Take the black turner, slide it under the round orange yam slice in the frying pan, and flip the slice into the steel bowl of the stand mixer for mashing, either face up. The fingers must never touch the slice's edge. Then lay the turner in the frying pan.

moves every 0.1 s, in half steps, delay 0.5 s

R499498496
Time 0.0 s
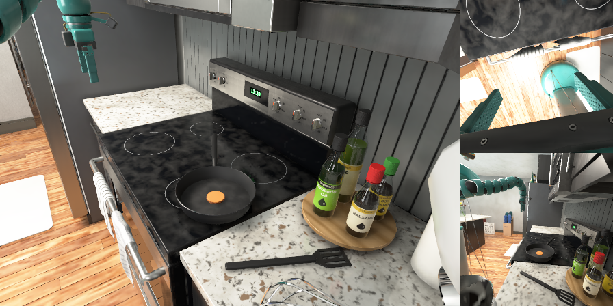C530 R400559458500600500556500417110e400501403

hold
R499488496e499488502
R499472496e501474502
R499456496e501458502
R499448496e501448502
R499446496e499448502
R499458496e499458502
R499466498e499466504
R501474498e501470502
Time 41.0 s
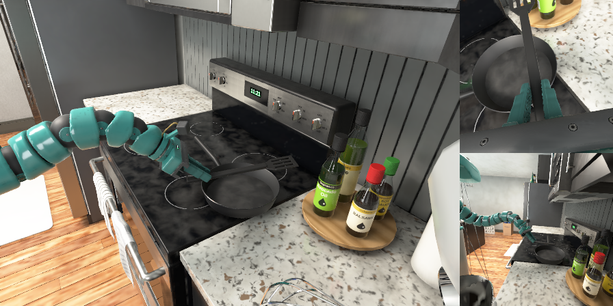C530 R491610408577562516521500402017e393582373

R490548494
R481538491
R473520487
R467506486
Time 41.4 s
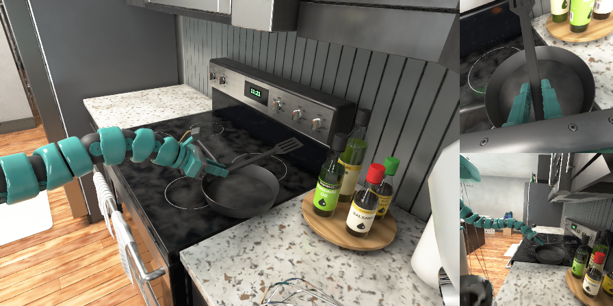C530 R503617424583547530534499406017e405587370

R465500485
R467496484
R467498484
R463502485
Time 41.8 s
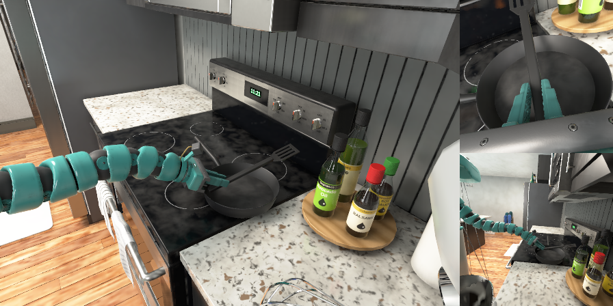C530 R501626424583546532536500407017e404591368

R465498485
R467498484
R465502485
R467498486
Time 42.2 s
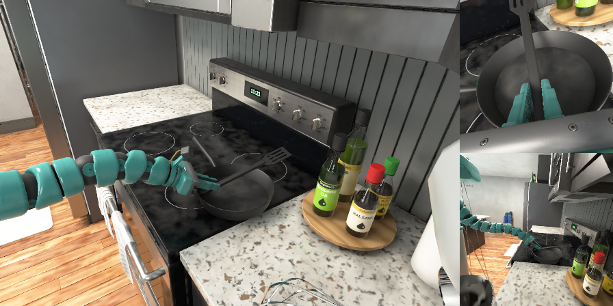C530 R493627421583546532536500407017e394595366

R478488489
R490482493
R501460498
R506442500
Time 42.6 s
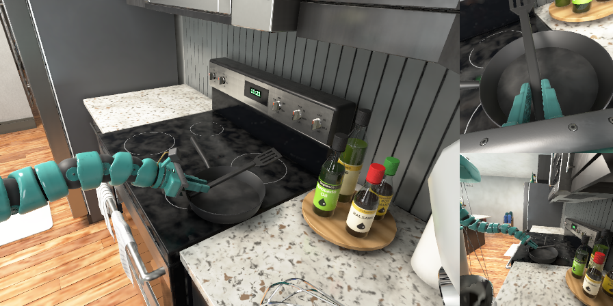C530 R486627419583546532536500407017e388597365

R507444502
R502464499
R501478498
hold
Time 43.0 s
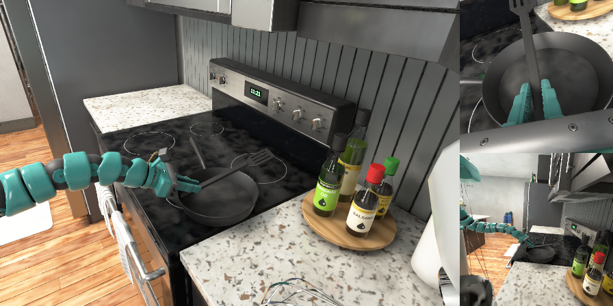C530 R482625417583547532536500407017e382597365

hold
hold
hold
hold
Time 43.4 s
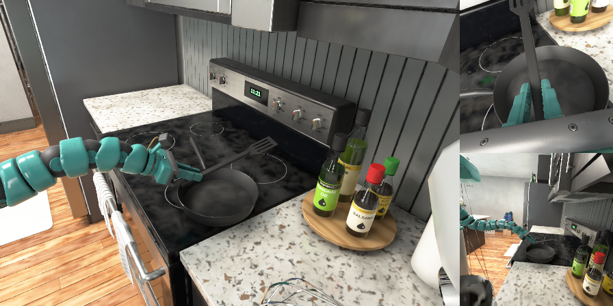C530 R483616418583547532536500407017e383593367

R501498496
hold
hold
R499498496
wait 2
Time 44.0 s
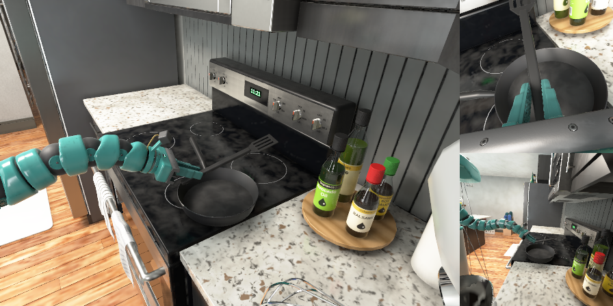C530 R483614418583546532536500407017e383593367

R490500493501500502500
R475502486498500509500e478490504
R454506477494502516500
R438510472492504523500
R429506468490504525500
R428506466488502530500
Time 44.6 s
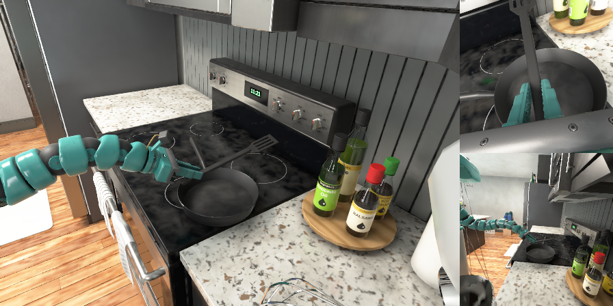C530 R482614417583547532536500407017e382593367

R435508468488504530500
R445512474490504530500
R467516480491502527500
R487520491490500525500
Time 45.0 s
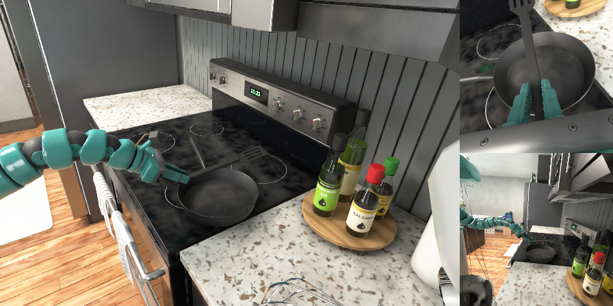C530 R470616412575560528535500406017e374590368

R503522497491500521500
R515522500494500516500
R513520501497500511500
R508514500498500509500
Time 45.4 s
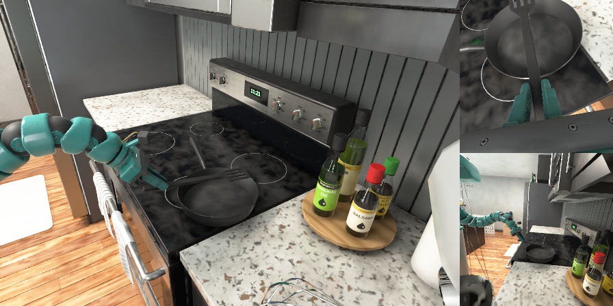C530 R459618407562575522533501406017e371586369

R504508499
R502502499501500502500
R501500498
hold
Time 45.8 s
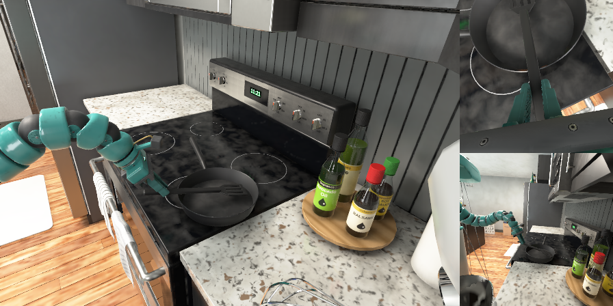C530 R461623407550585517533500405017e379583372

hold
hold
R499500498498500501533
hold
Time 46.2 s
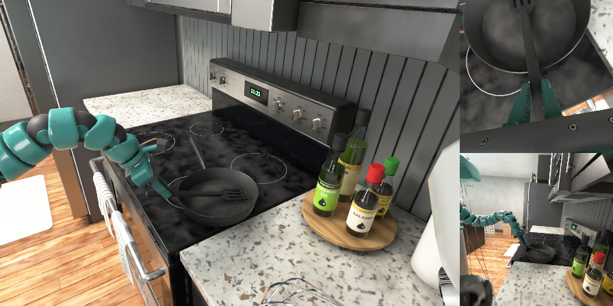C530 R461625407548586517533500406017e382583373

hold
hold
hold
hold
R497490497502500499507
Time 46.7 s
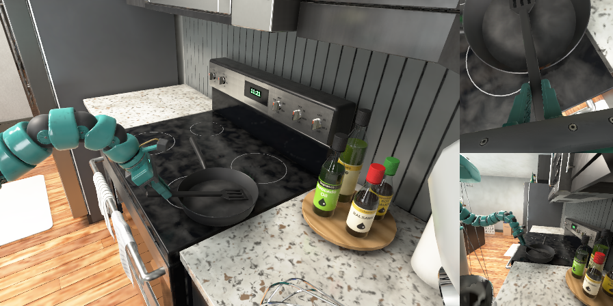C530 R461625407548586516533500406017e382583373

R493478496
R486458494501500498518
R479434491502500493500
R476420488502500491518
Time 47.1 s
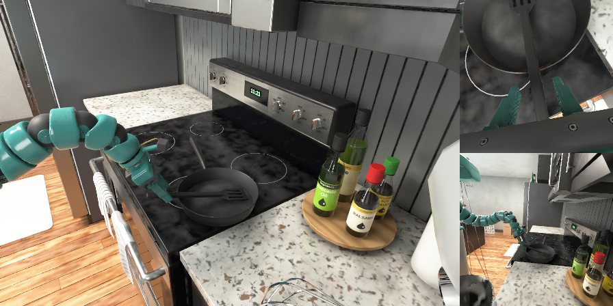C530 R461625407548587516533499406050e382583373

R474414489502500491500
R476426490502502493507e477472515
R486448494e480474516
R492472494499500498500e487480514
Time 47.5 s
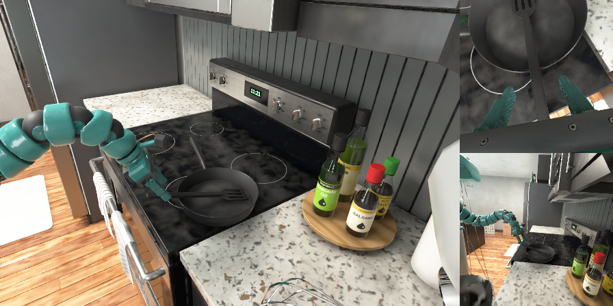C530 R460620407548586517533500406075e381581373

R495488497
R497498497500500500500
hold
hold
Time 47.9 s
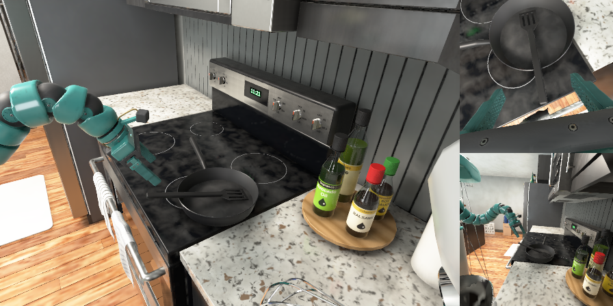C530 R455603405554582519533500406100e375576375

hold
hold
hold
hold
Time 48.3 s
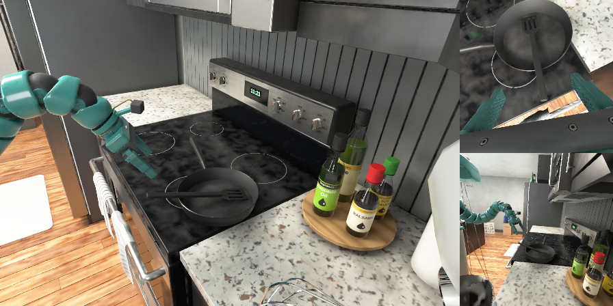C530 R454599405554582519533500406100e373573377

hold
hold
hold
hold
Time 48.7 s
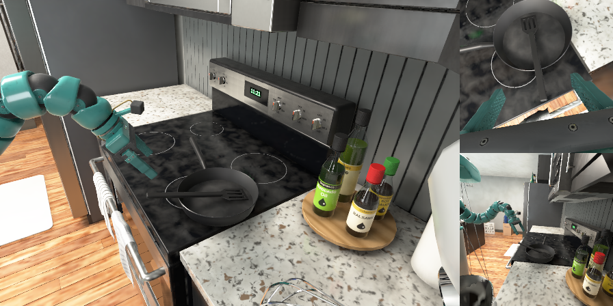C530 R454600404554582519533500405100e373573377

hold
hold
hold
hold
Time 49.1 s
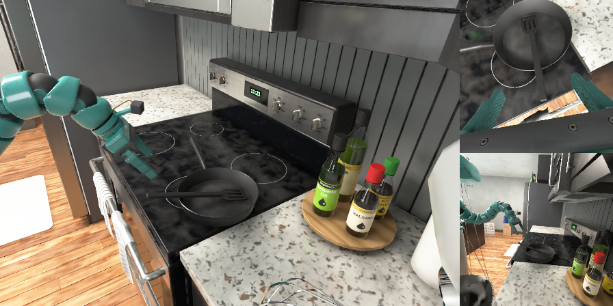C530 R454600404554582519533500405100e373573377

done
